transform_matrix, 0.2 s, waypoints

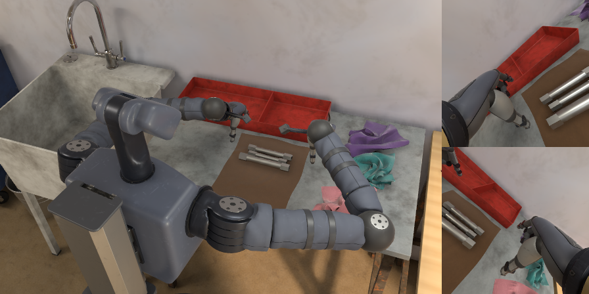R 579 -250 132, 16 5 -99, 95 25 17, 71, tips 15 -12 123, 15 105 124, 6 43 77, -10 40 68, -22 38 63. L 599 30 92, 17 0 -99, -99 -1 -17, 72, tips 15 12 123, 15 -105 124, 6 -44 74, -10 -40 66, -21 -39 60. Base. Camera -472 -558 1141, 62 39 -68, 48 -87 -6
right matrix: -0.255 0.953 0.162 0.579 0.967 0.251 0.046 -0.250 0.003 0.169 -0.986 0.132; gripper: 0.071; thumb: 0.015 -0.012 0.123; index: 0.015 0.105 0.124; middle: 0.006 0.043 0.077; ring: -0.010 0.040 0.068; little: -0.022 0.038 0.063
left matrix: 0.008 -0.985 0.170 0.599 -1.000 -0.008 0.002 0.030 -0.001 -0.170 -0.986 0.092; gripper: 0.072; thumb: 0.015 0.012 0.123; index: 0.015 -0.105 0.124; middle: 0.006 -0.044 0.074; ring: -0.010 -0.040 0.066; little: -0.021 -0.039 0.060
base: 0.000 0.000 0.000

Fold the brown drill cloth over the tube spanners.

right matrix: -0.248 0.956 0.159 0.583 0.969 0.245 0.038 -0.246 -0.003 0.163 -0.987 0.128; gripper: 0.067; thumb: 0.015 -0.008 0.124; index: 0.015 0.102 0.125; middle: 0.006 0.044 0.074; ring: -0.010 0.040 0.066; little: -0.021 0.039 0.060
left matrix: -0.009 -0.987 0.159 0.601 -1.000 0.010 0.005 0.029 -0.007 -0.159 -0.987 0.091; gripper: 0.067; thumb: 0.015 0.007 0.124; middle: 0.006 -0.043 0.074
